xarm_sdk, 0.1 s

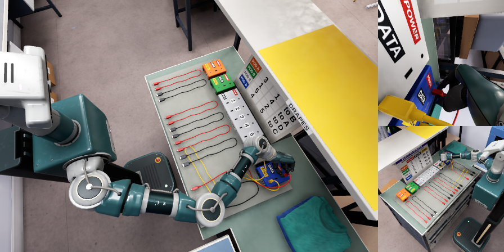R 728 -331 889, 0 -77 -63, 100 -1 2, 3, tips 13 35 124, 15 61 127, 7 45 63, -10 43 56, -22 41 51. Base. Camera 335 -294 1723, 9 37 -92, 93 -36 -5
arm.set_servo_cartesian([727.8, -331.5, 889.2, 178.6, 50.7, 88.4])
arm.set_gripper_position(25)
arm.move_thumb(13.3, 35.4, 123.9)
arm.move_index(15.5, 61.2, 127.3)
arm.move_middle(6.6, 45.1, 62.9)
arm.move_ring(-10.2, 43.1, 56.0)
arm.move_little(-22.1, 41.4, 50.7)
base.move(0.0, 0.0, 0.0)

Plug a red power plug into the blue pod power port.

arm.set_servo_cartesian([727.5, -331.9, 889.4, 178.7, 50.7, 88.5])
arm.set_gripper_position(47)
arm.move_thumb(13.3, 33.3, 122.9)
arm.move_index(14.6, 62.5, 126.3)
arm.move_middle(6.5, 45.1, 62.8)
arm.move_ring(-10.3, 43.2, 55.9)
arm.move_little(-21.4, 41.0, 51.2)
